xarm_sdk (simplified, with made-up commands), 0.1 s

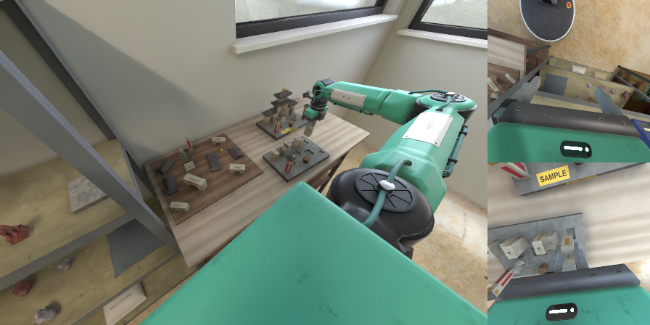R 408 -763 967, 0 1 -100, -12 -99 -1, 21. L 315 278 1222, 0 0 -100, 0 100 0, 110. Base. Head -41 48. Camera 112 -54 1480, 50 -44 -75, -66 -75 0
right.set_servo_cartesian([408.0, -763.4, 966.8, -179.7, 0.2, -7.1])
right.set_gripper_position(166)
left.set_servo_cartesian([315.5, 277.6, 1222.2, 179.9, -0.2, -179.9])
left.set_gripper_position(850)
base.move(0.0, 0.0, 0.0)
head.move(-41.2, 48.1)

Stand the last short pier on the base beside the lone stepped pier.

right.set_servo_cartesian([407.9, -771.8, 937.4, -180.0, 0.1, -8.0])
right.set_gripper_position(3)
left.set_servo_cartesian([315.5, 278.1, 1222.1, 179.9, -0.3, -179.9])
